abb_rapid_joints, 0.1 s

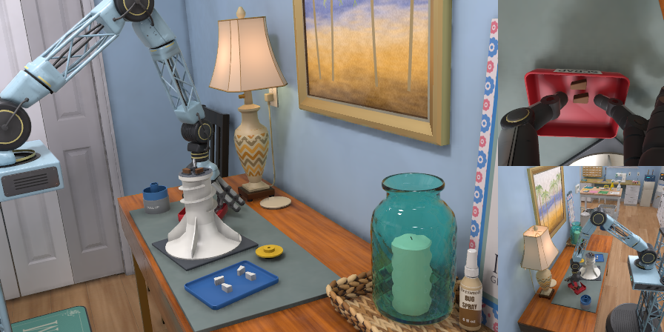R joints 0 49 4 114 -13 18 58, 644 14 800, 0 0 -100, 74 -68 0, 43, tips 0 -34 176, 30 123 159, 0 32 178, -30 122 160. Torso joints 562. Camera -22 -1596 1414, 45 85 -26, 87 -49 -8
MoveAbsJ [-0.2,48.6,3.9,113.6,-13.2,18.3,58.0], vmax, fine, tool0;
g_MoveTo 42.8;
Set_thumb [0.0,-34.1,176.1];
Set_index [30.3,123.1,158.5];
Set_middle [0.0,32.0,178.3];
Set_ring [-30.3,121.9,159.6];
Set_torso [561.7];

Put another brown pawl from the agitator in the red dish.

MoveAbsJ [-0.1,47.4,4.0,114.1,-13.1,19.0,57.9], vmax, fine, tool0;
g_MoveTo 42.9;
Set_thumb [0.0,-34.6,176.3];
Set_index [30.3,125.2,156.4];
Set_middle [0.0,31.8,178.4];
Set_ring [-30.3,125.9,155.6];
